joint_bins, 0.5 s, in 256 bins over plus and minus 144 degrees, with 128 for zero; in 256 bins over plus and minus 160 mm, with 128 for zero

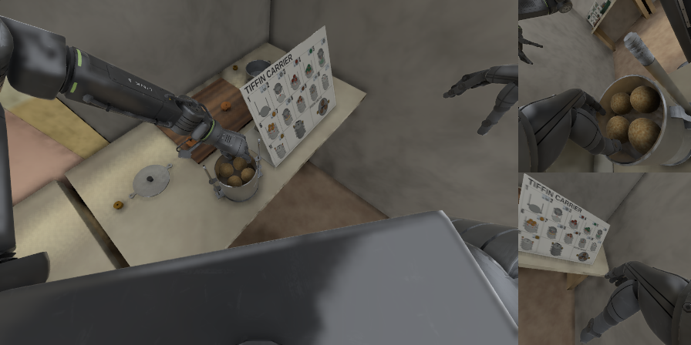R joints -65 62 93 127 90 -81 9, 322 -467 336, 0 0 -100, 100 0 0, 81, tips 13 -11 103, 18 89 104, 3 90 105, -11 90 102, -24 88 86. L joints 111 14 -146 102 13 23 52, 423 -4 120, 13 -14 -98, 45 89 -7, 31, tips 12 -9 105, 12 -70 105, 5 -37 62, -8 -34 55, -18 -33 50. Torso joints 767. Base. Camera 115 -13 617, 45 -8 -89, -17 -98 0

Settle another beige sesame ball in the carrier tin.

128 128 128 128 128 128 128 255 128 128 128 128 128 128 128 128 128 128 128 128 128 128 128 130 127 127 129 123 136 143 98 128 128 128 128 128 128 128 128 128 128 128 128 128 128 128 127 128 128 128
